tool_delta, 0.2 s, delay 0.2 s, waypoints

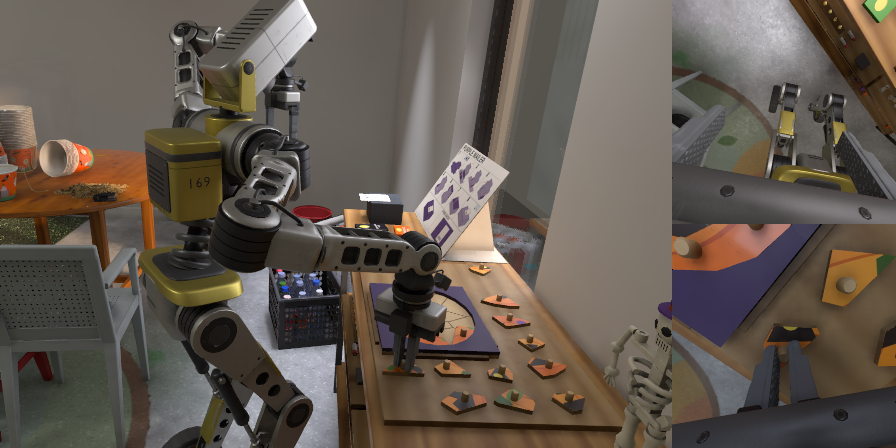R 151 514 719, 0 100 0, 83 0 -56, 11. L -141 239 1369, 0 100 0, 61 0 -79, 110. Base. Camera 549, 2 34 94, 100 -6 0

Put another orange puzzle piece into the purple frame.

R513502462500500488489 B500500500
